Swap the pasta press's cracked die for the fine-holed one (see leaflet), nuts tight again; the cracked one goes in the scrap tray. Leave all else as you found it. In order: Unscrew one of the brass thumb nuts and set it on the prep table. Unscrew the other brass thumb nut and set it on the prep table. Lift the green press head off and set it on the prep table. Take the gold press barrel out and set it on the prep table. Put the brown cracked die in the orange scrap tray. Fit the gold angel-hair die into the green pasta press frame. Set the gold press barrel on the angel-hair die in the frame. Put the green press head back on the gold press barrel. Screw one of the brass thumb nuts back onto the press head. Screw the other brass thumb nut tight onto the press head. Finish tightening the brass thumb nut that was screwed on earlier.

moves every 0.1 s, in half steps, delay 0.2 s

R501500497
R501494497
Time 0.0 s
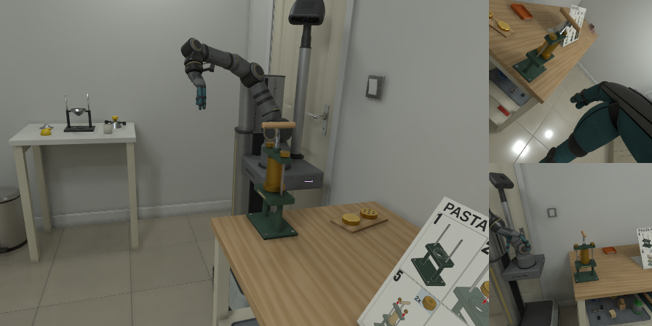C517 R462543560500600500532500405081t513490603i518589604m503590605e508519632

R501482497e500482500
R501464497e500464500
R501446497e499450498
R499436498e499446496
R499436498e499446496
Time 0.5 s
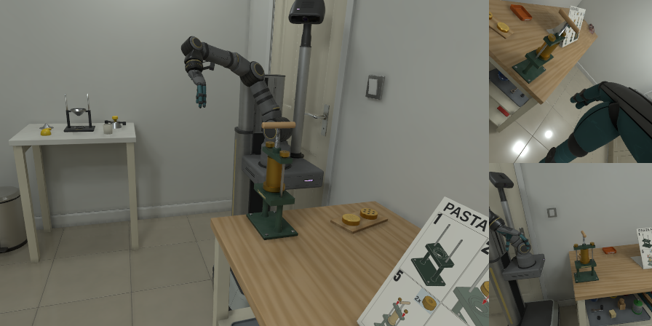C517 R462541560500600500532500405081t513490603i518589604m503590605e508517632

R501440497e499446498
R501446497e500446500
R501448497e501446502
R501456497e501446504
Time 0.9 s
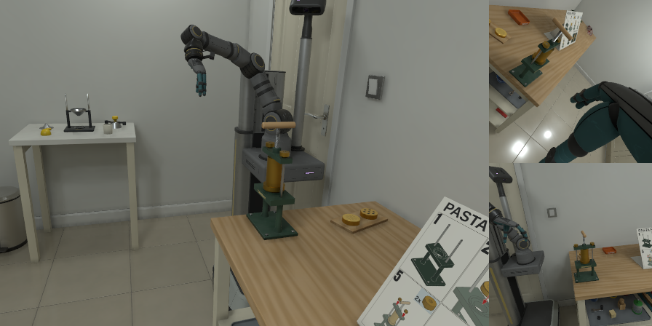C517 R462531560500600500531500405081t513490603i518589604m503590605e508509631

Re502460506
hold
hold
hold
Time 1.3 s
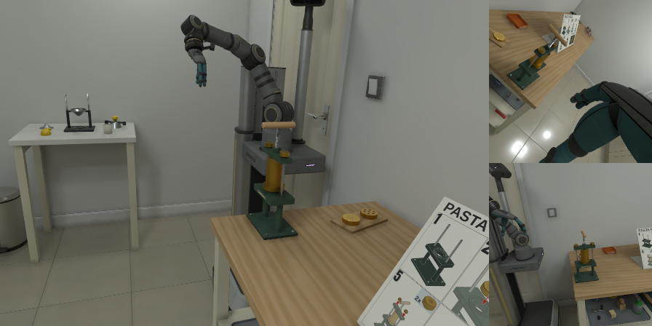C517 R462524560500600500532500405081t513490603i518589604m503590605e508500632

hold
B500498502
B499491507
R499498498 B497481515
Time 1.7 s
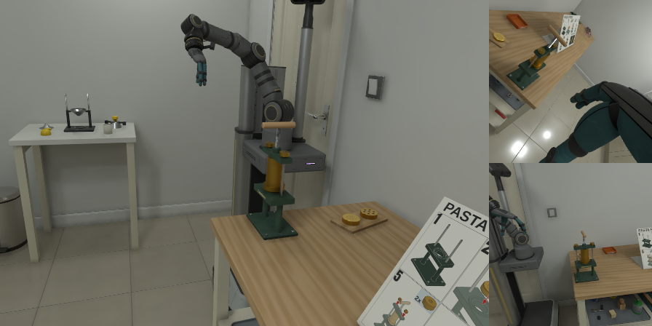C517 R462523560500600500532500405081t513490603i518589604m503590605e508499632

R495500498 B495470523
B495460531
B494452538
B493445544
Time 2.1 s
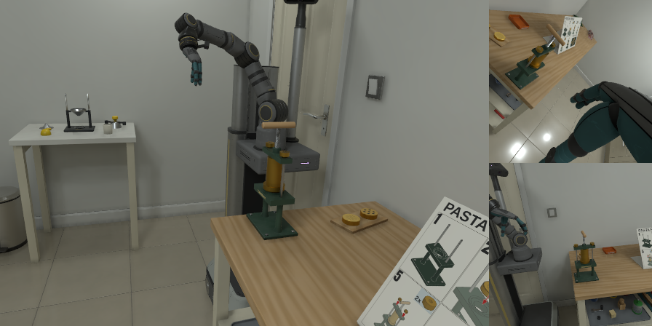C517 R456523555500600500536500407081t513490603i518589604m503590605e500499629

B493439548
B493435551
B493432553
B493432554
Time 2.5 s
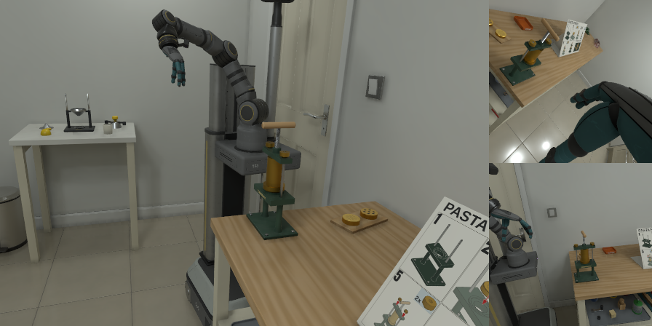C517 R443523540500600500549500413081t513490603i518589604m503590605e478499620

B492434553
B492437550
B493442546
B494449540
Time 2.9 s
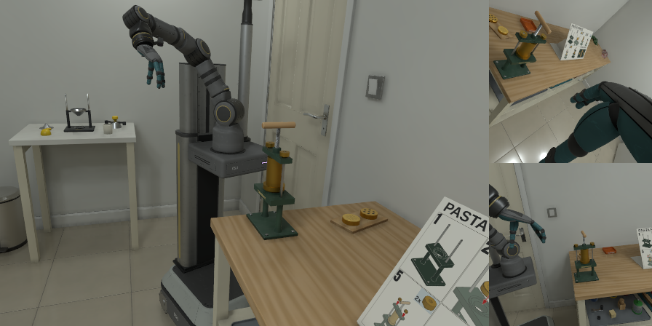C517 R430523519500600500562500421081t513490603i518589604m503590605e453499604

B495457534
B496466527
B497476519
B498488510
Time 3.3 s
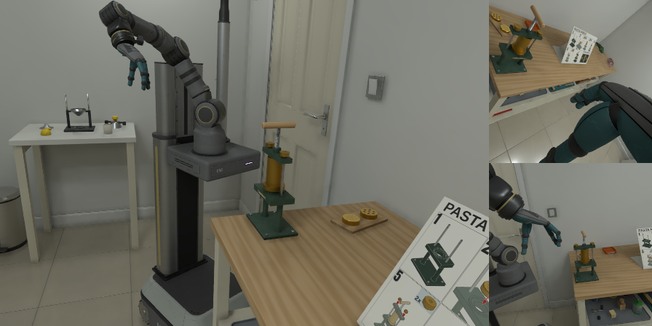C517 R423523503500600500570500429081t513490603i518589604m503590605e435499590

B499494505
B500490507
B501480515
B501469524
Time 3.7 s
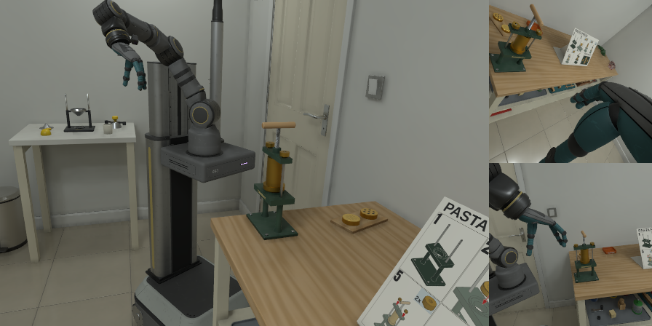C517 R422523500500600500573500431081t513490603i518589604m503590605e429499585

B501459532
B502451539
B503443545
B503438550
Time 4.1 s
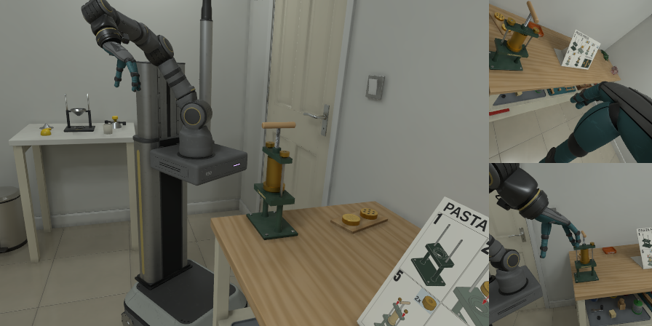C517 R420523487500600500578500437081t513490603i518589604m503590605e422499574

B503434552
B504432554
B504432554
B504434553
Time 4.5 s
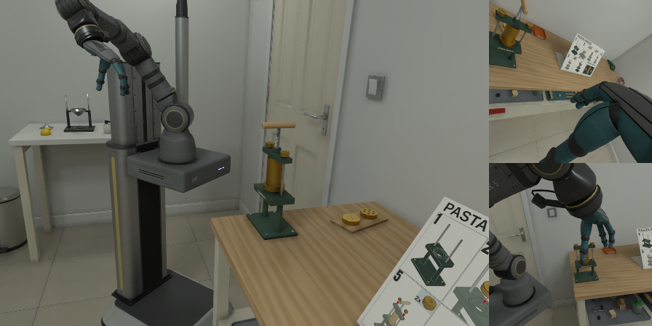C517 R420523462500600500586500449081t513490603i518589604m503590605e409499549

B503437550
B502442545
B502450539
B502459533
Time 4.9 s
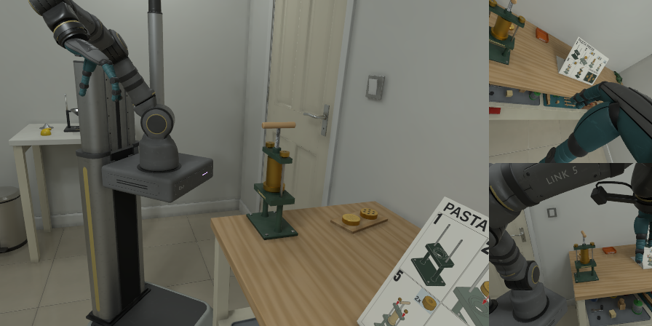C517 R423523436500600500593500463081t513490603i518589604m503590605e399499521

B501468526
B500478517
B500489508
hold
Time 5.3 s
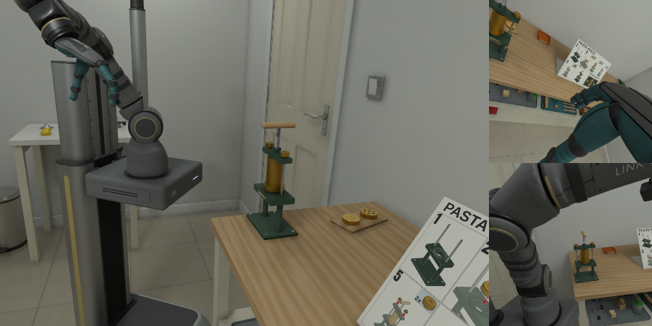C517 R427523421500600500596500472081t513490603i518589604m503590605e395499502

hold
hold
hold
hold
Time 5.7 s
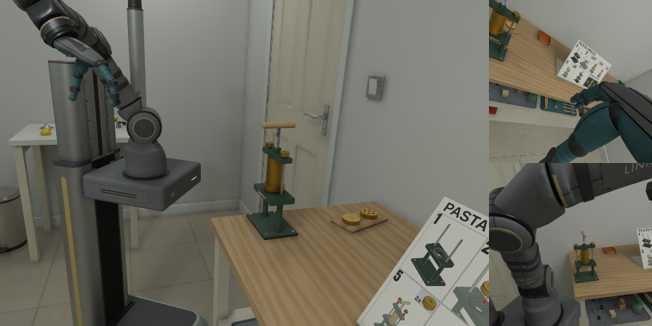C517 R428523421500600500596500473081t513490603i518589604m503590605e394499499

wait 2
Ri499500500m500492500
Ri497500500m500471494
Ri496500500m501454476
Ri496500500m502459464
Rm503478468
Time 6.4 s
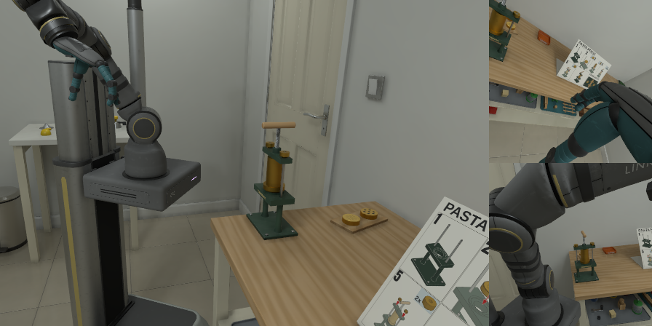C517 R427523420500600500596500473081t513490603i517589604m503578605e394499499

hold
hold
Rm500500495
R510502503502500499500t500503501i500492501
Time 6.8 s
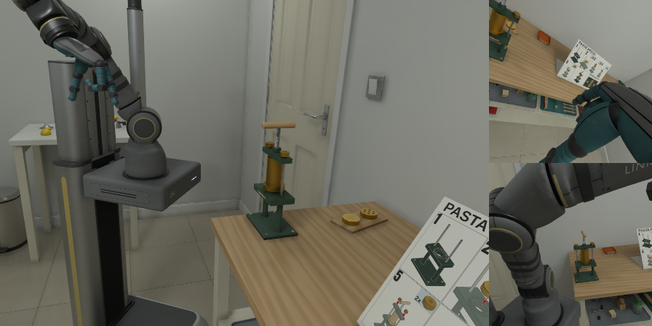C517 R427523421500600500596500473061t513489603i513589604m505537567e394499499

R530508513508502497500t500509501i500486501m500500498
R558518526513504495500t500511501i500485501
R588528539520506491500t500512500i500489500
R609534551526508489500t500511500i500494500
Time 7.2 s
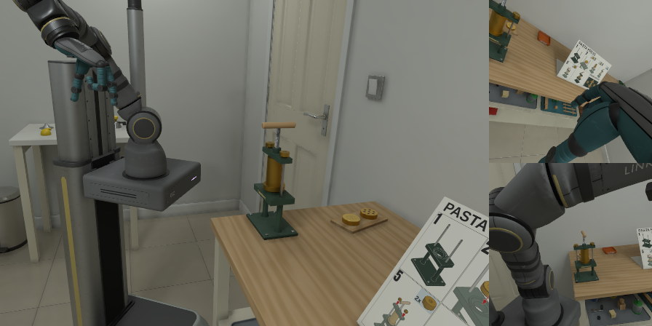C517 R429524421501600501596500472053t513493604i513580605m505537563e395499499

R622538557530508488500i500491500m500500499
R625540560531508487500t500501500i500499500
R627542559531508487500t500501500i500499500
R627542559531510485500t500502500i500503500
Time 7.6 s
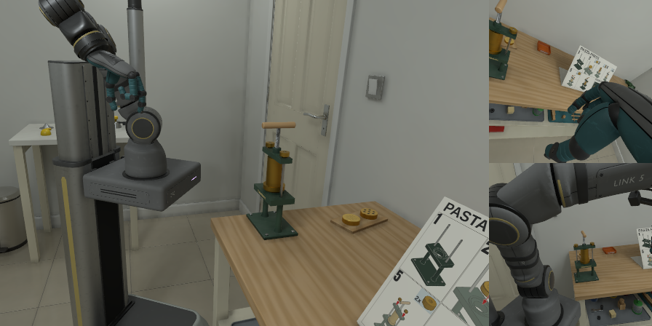C517 R444528429506599513595498469033t513507605i513568605m505537563e398497502

R627542559531510485500m500500501
R625542560531510485500
R627542561531508485500
R627542561531508485500
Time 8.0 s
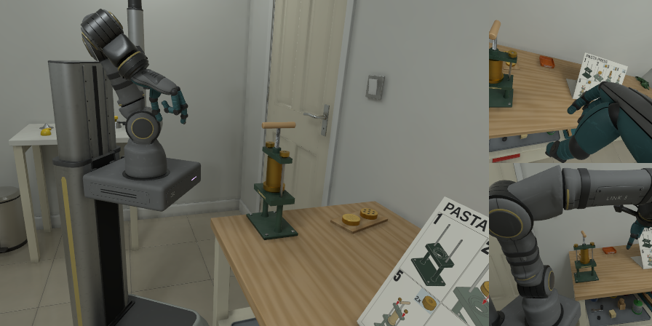C517 R464535439514594530593497463032t513508605i513569605m505537562e401495503

R627542561531508487500
R627542559531510487500
R627542559531510487500
R627542559531510485500
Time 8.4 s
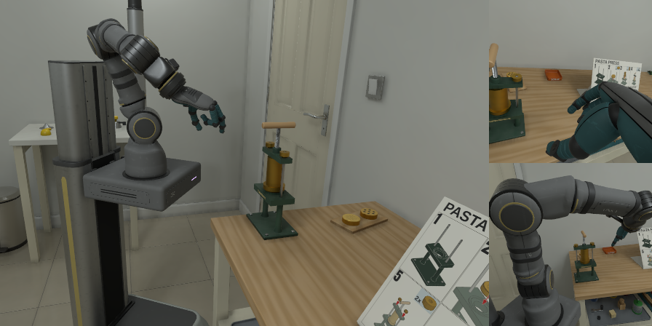C517 R485542450523586545591497459032t513509605i513569605m505537563e406494501

R627542561531510485500
R626544562531510485500
R624546563529510486500
R616548563527510486500
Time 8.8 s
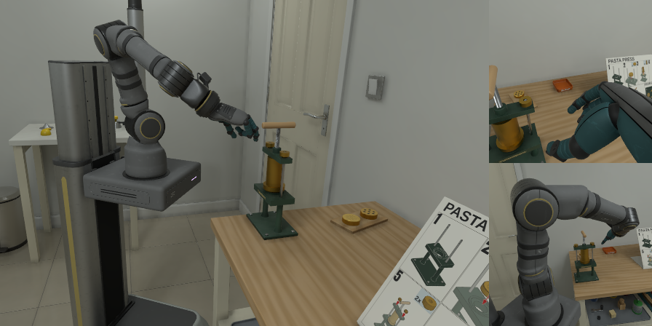C517 R505548460531575558589499454032t513509605i513569605m505537563e412494495

R593548559520506491500
R567542551
R537530534
hold
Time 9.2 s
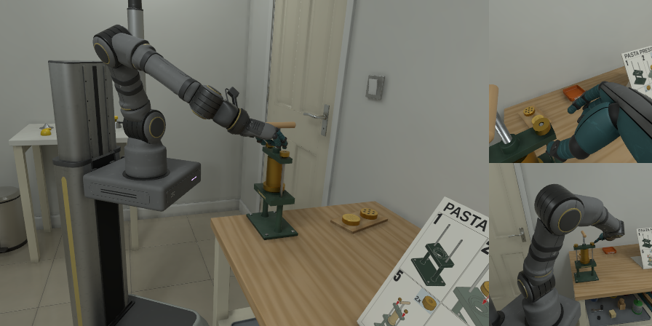C517 R524555470539563567587500450032t513509605i513569605m505537563e417499483

R506506504500502500500
hold
R502500499
Ri500499500
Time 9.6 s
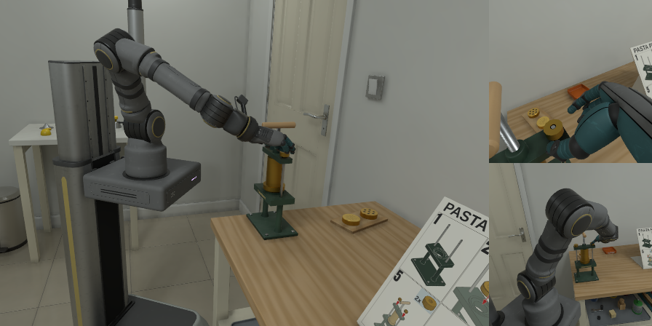C517 R528559475540562568586500449032t513509605i513569605m505537563e419501480

R506504506t500505500i500495500
R509512514499502498500
R514518521i500495500
R514520523t500504500i500495500
R512516517500502500500t500504500i500495500
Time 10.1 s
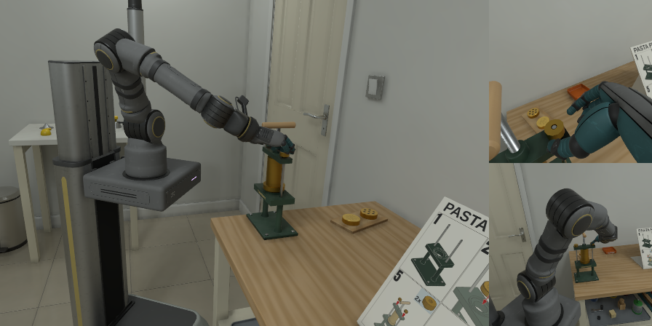C517 R529559475540562568586500449027t513512605i513566605m505537563e419501479

Rt500504500i500495500
Rt500504500i500495500
Rt500505500i500495500
Rt500505500i500495500
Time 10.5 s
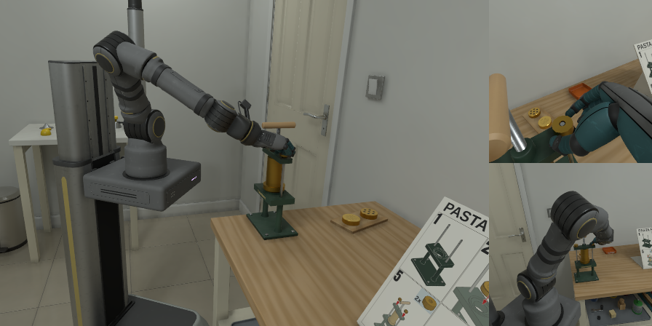C517 R531562478541561567585500448019t513517605i513560605m505537563e420502477

Rt500505500i500499500
Rt501514497i502486496m500500499
Rt503532487i506468485m500500497
R502500499500496500500t506545472i509457469
R502500499500488500500t507546470i510456467m500500497
R504500499500478500500t508547469i511455466m500500497
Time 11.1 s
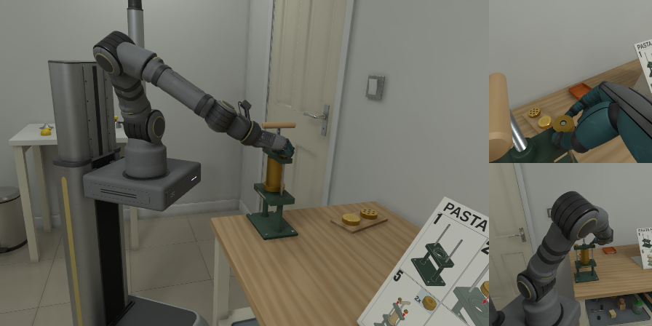C517 R531562479541562567585500448012t513522605i513555605m505537562e420502477

R505498496500470500500
R507498495500466500500t507545470m500500497
R507498495500464500500
R508498497500460500500
